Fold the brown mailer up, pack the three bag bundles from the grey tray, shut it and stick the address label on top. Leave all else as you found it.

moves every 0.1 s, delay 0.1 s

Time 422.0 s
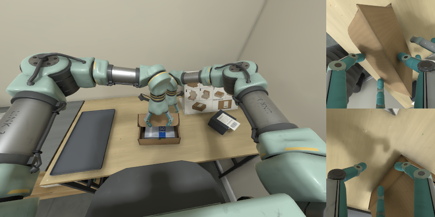C546 R506637371493600499502499400074t500455646i539522646m461522646e563551331 L495612333500600500497500600084t500552647i542475646m457475646e429539314

R498509490 Lt500493499i492506499m508505499
Lt500493499i493506499m507505499
R500501496500500501500i499503500 Lt500492499i493505499m506505499
L499500499i496504500
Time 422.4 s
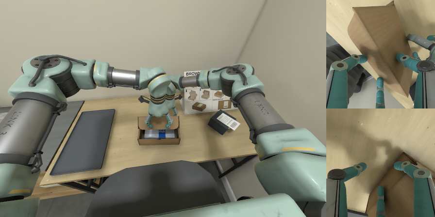C546 R505639369492600500503500400073t500455646i539520646m461522646e563553331 L495612333500600500497500600072t500548646i535478646m464478646e428539314

Ri499504500 Lt500495500i498503500m502503500
Lt500497500i500501500m500501500
Ri499504501 Lt500498500i501501500m499501500
L499504498i502500501m498501501
Ri499504501 L499510497t500499500m498500501
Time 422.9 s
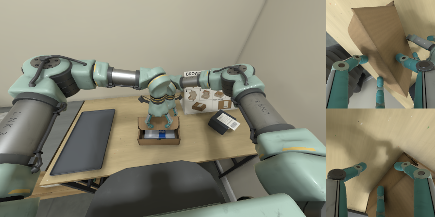C546 R506639369492600500503500400074t500455646i539521647m461522646e564553331 L495613333500600500497500600070t500547646i534479646m465478646e428540314

L499516495504501501500
Ri499504500 L499518493509501501500i502501500m498501500
L499518494512500501500
L499517496511500500500
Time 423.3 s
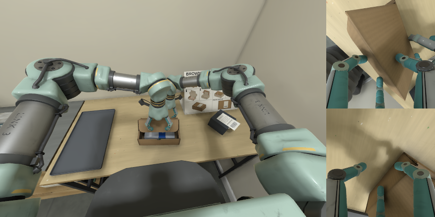C546 R506639369492600500503500400074t500455646i539522647m461522646e563553331 L495618331499600508498492600072t500547646i536477647m464476646e428542315

Ri499504499 L500516499510500500500
L500517500511500500500
Ri499505499 L500517498513500500500
L499516495514500500500
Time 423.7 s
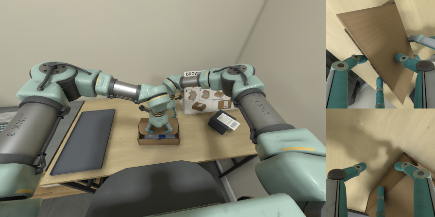C546 R506639369492600500503500400073t500455646i539522646m461522646e564553331 L495623331499598519498481598073t500547646i536477646m463476646e428545315

L499514493514500500500
Ri500505500 L499512493512500500500
L500510492506500500500
L500508491497500500500
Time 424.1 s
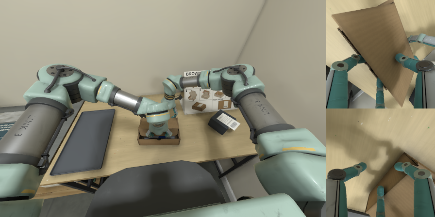C546 R506639369492600500503500400074t500455646i539523646m461522646e563553331 L494628330499594533498467594074t500547646i537477646m463476646e430547316

L500506490490500500500t500499500
Ri500504500 L500505489485500500500m499502500
Ri499503501 L500504489484500500500
L500503488483500499500
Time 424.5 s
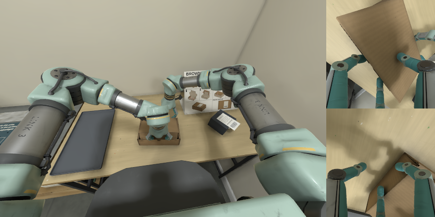C546 R506639369492600500503500400075t500455646i539525646m461522646e564553331 L495630326499597523498477597076t500551647i537478647m462477646e429549316

L500503486484500499500t500498500i504498500m497499500
Ri500499500 L500504483485500499500i505497500m496498500
Ri500498500 L500506484488500500500
Ri500497499 L500508489t500498500
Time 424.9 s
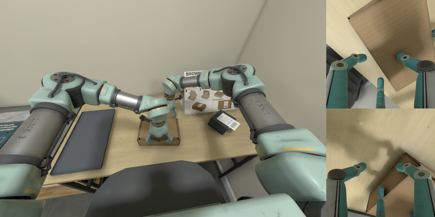C546 R506639369492600500503500400075t500455646i539526647m461522646e564553331 L495632321500600505498495600080t500550647i541477647m459476646e428553316

L499507495
hold
Lt500497500
hold
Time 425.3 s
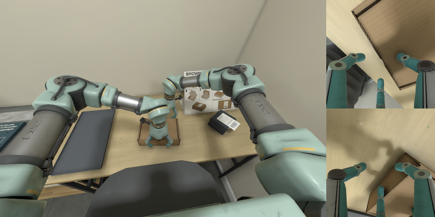C546 R506639369492600500503500400074t500455646i538523646m461522646e564553331 L495634320500600501498499600082t500550646i542476647m458476646e428554316

hold
R500490500t500505500i496497500m504498500e495495501 L500491499
R499480501t500512500i490494500m510494500e495486500 L499481499
R499467503t500512500i490494500m510494500e498481499 L497467500t500499500
R500459502t500512500i490494500m510494500e499476498 L492460500t500501500
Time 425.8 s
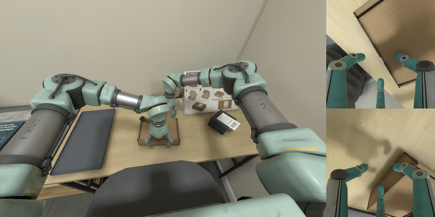C546 R505634369492600500502500400056t500465646i531519646m468518646e563548330 L495629319500600500498500600080t500548647i542476647m458476646e427550315

R504456501t500501500i499499500m501499500e504477497 L481460502
R511457497501499499500t500507498i491495497m509495497 L468465504
R521461491502498499500t500503500i498498500m502499500 L454472506t500501500
R531463484504497498500i497498501m503498501 L445476508
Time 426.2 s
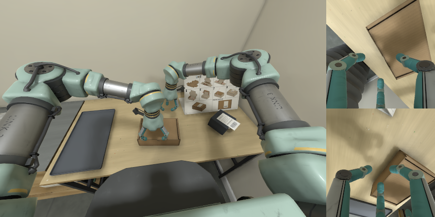C546 R509620369492600501504501400040t500472645i524514645m475514645e568539329 L485617321500600501498499600081t500548647i542476647m458476646e418541312

R541466478505497498500t500502501i499499502m501499502 L439479508
R546468474506496497500t500506498i492495497m508495497 L438479509
R549469472505496497500t500515494i481489491m519489491 L438480509
R549470472505496497500t500499500i500500501m500500501 L439480509
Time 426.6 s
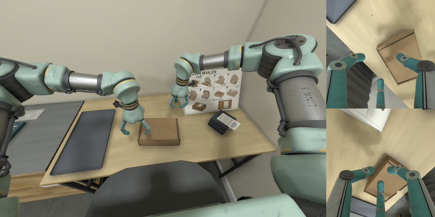C546 R524608362495600508508508401025t500479644i517510644m482510644e585529321 L464610325500600500498500600081t500549647i542476647m458476646e399536302

R550471473505496498500i506503503m495503503 L438480510
R549471473505496498500t500491504i510506505 L438480510
R549471473505496498500 L438480510
R546472474505496497500 L442481508
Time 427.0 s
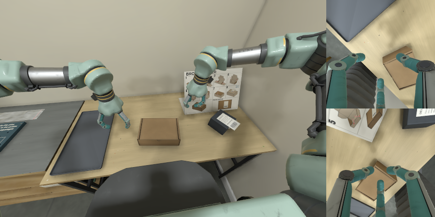C545 R541598353496599514513514402036t500473647i522513647m478512646e603522309 L442603329500600500498500600081t500549647i542476647m458476646e384532290

R532480481m499501500 L459486505
hold
R504497497
hold
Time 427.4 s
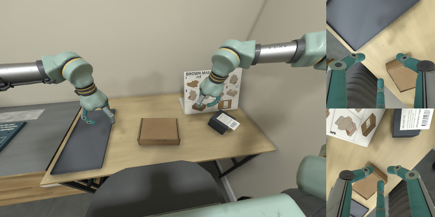C545 R549594349498599517516517403037t500473647i523513647m477513646e610521303 L432600331500600500498500600081t500549647i542476647m458476646e379531285

R500500500500500500500 L500499500
hold
L500498498500500500500
hold
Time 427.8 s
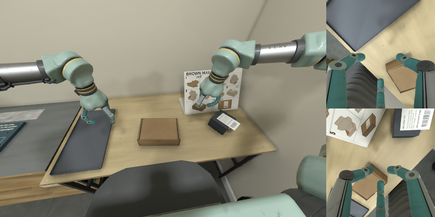C545 R550594348498599517516517403037t500473647i523513647m477513646e610521302 L432600330500600500498500600081t500549647i542476647m458476646e379531284

hold
hold
L500500499
R499498500 L500500499
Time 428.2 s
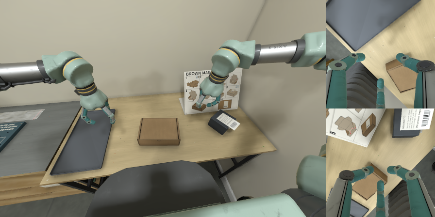C545 R550594348497599517516517403037t500473647i523513647m477513646e610521303 L432600331500600500498500600081t500549647i542476647m458476646e379531285

hold
hold
L500499499
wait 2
R500501498 L500501499
R500507498e497505501 L500507499e502507502
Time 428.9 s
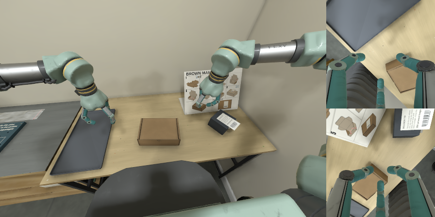C545 R549594349497599517516517403037t500473647i523513647m477513646e610521303 L432600331500600500498500600081t500549647i542476647m458476646e379531285

R500516498e497514501 L500516499e502516502
R500525499e497524502 L500525498e502525502
R500531499e498530503 L500530499e501530503
R500529500e498529503 L500529499e501529502
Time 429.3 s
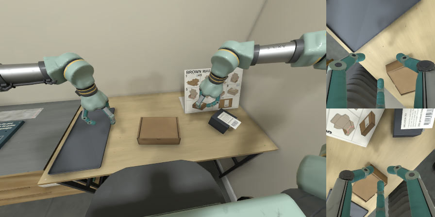C545 R549595349498599517516517403037t500473647i523513647m477513646e610520303 L432601331500600500498500600081t500549647i542476647m458476646e379531285

R500527499e498528503 L500527499e501528502
R500523499e498526502 L500523499e501525502
R500521498e498524502 L500521498e501524502
R500516498e498521500 L500516499e502520501
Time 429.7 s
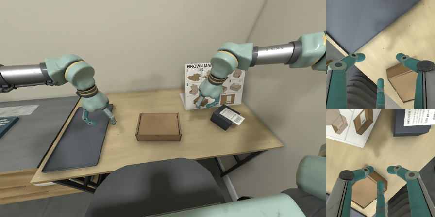C545 R549596349498599517516517403037t500473647i523513647m477513646e610521303 L432602331500600500498500600081t500549647i542476647m458476646e379532285

Re498514500 Le502514501
R500502499 L500502499
hold
hold
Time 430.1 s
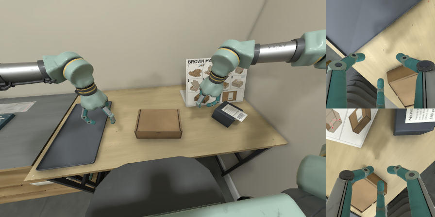C546 R549593349497599517516517403037t500473647i523513647m477513646e610520302 L432600331500600500498500600081t500549647i542476647m458476646e379531285

hold
hold
R512500496502498500500
R525502493505496501500
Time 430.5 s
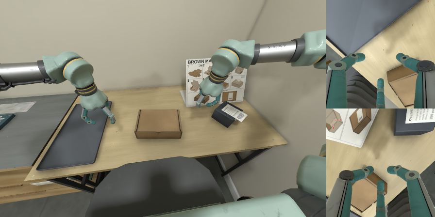C545 R550594349498598517516517403037t500473647i523513647m477513646e610520302 L432600331500600500498500600081t500549647i542476647m458476646e379531285

R544503488508493503500e547528464
R555504485510492504500e557543452
R563505483511491504500e561554440
R565506483512491504500e552554434
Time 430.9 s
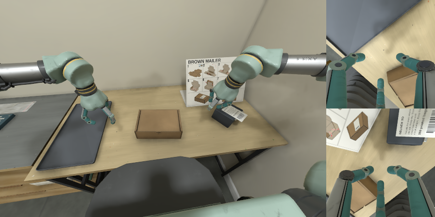C545 R567595345491596527524529407037t500473647i523513647m477513646e628532287 L432600331500600500498500600081t500549647i542476647m458476646e379531285

R564506484512490504500
R563506484512490504500
R562505484512490504500
R563505484512491504500
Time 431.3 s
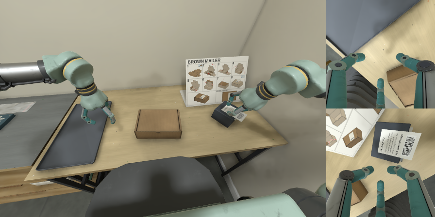C545 R589597340482590540532543416037t500473647i523513647m477513646e642553261 L432600331500600500498500600081t500549647i542476647m458476646e379531285

R562506484512491504500
R560508484512491504500
R550515487513492504500
R538524490515494505500
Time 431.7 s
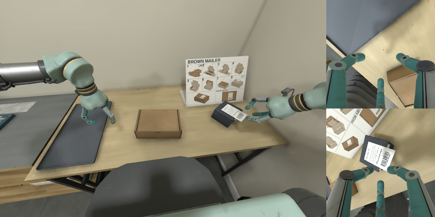C545 R610600335472582550538557427037t500473647i523513647m477513646e643571240 L432600331500600500498500600081t500549647i542476647m458476646e379531285

R522538494517497507500
R509545497517499509500e484545466
R501535499513500507500
hold
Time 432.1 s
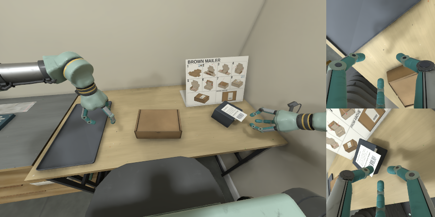C545 R615614334464568563534573440037t500473647i523513647m477513646e638585228 L432600331500600500498500600081t500549647i542476647m458476646e379531285

hold
hold
hold
hold
hold
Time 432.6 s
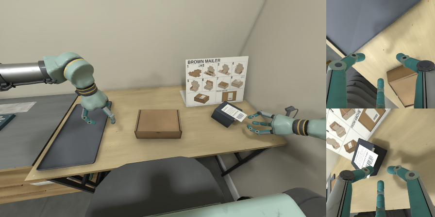C545 R615615334464567565533574442037t500473647i523513647m477513646e637587227 L432600331500600500498500600081t500549647i542476647m458476646e379531285

hold
R499498498
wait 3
R497498503
R494498507
R490499513500499500500
R488499515
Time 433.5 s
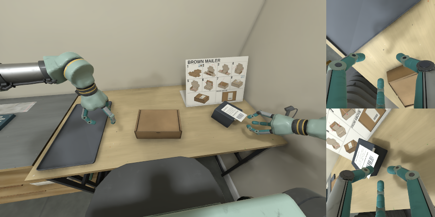C545 R614615336463567565533574442037t500473647i523513647m477513646e638586229 L432600331500600500498500600081t500549647i542476647m458476646e379531285

R487499515
R488498513
R488498512
R489497511
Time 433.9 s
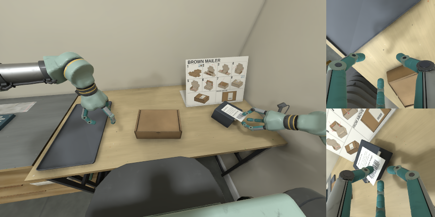C545 R610616341463567564534574442037t500473647i523513647m477513646e639583234 L432600331500600500498500600081t500549647i542476647m458476646e379531285

R492498508
hold
hold
hold
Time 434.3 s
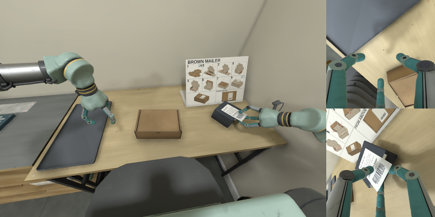C545 R608616344463567564534574442037t500473647i523513647m477513646e640582237 L432600331500600500498500600081t500549647i542476647m458476646e379531285

Rt500505500i496498500m503498500
Ri495497500m504498500
Rt500506500m504498500
Rt500506500i495497500m504498500
Rt500505500i495497500m504498500
